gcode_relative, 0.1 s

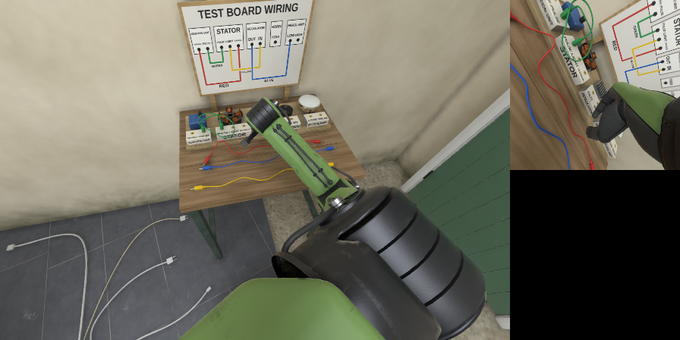R 482 -428 98, -17 -49 -85, 96 -27 -4, 9, tips 16 30 124, 16 64 125, 6 43 72, -10 40 65. Base. Camera 107 -46 613, 46 -37 -81, -63 -78 0

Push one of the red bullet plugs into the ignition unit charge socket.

G91 G1 X10.5 Y23.7 Z0.2 A1.0 B-0.4 C4.4 S13.6
